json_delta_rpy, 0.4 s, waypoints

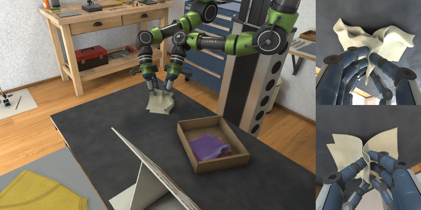R 372 -132 59, -23 13 -97, -60 -80 3, 0, tips 0 -9 146, 12 6 147, -12 7 149. L 327 -99 68, 16 -20 -97, 62 78 -6, 0, tips 0 10 144, 12 -6 146, -12 -4 146. Base. Camera 826 645 617, -43 -70 -58, -86 51 1

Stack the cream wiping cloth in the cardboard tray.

{"right": {"position": {"x": 8.1, "y": 20.3, "z": 82.1}, "rotation": {"roll": -6.4, "pitch": 4.6, "yaw": 4.2}, "thumb": {"thumb_x": 0.0, "thumb_y": 23.3, "thumb_z": -12.3}, "index": {"index_x": 0.0, "index_y": -16.4, "index_z": -8.4}, "middle": {"middle_x": 0.0, "middle_y": -20.3, "middle_z": -9.9}}, "left": {"position": {"x": 5.1, "y": 19.1, "z": 73.2}, "rotation": {"roll": -5.6, "pitch": 3.9, "yaw": 5.7}, "thumb": {"thumb_x": 0.0, "thumb_y": -19.0, "thumb_z": -9.6}, "index": {"index_x": 0.0, "index_y": 14.9, "index_z": -6.9}, "middle": {"middle_x": 0.0, "middle_y": 16.2, "middle_z": -8.5}}, "base": {"forward": -0.2, "left": 0.0, "turn_left": 0.0}}
